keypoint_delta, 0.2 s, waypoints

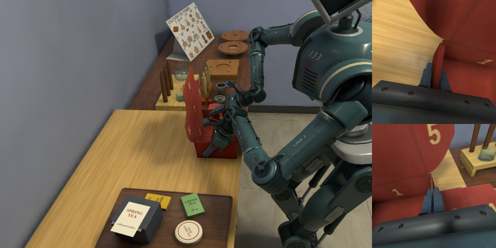R 38 818 1239, -89 44 13, 15 1 99, 2. L -3 848 1013, -55 83 11, 17 -2 99, 13. Base. Camera 878, -6 57 82, 100 10 0

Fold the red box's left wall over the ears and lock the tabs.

R499510501500500497501500506 L502516495492494497493494506 B500500500
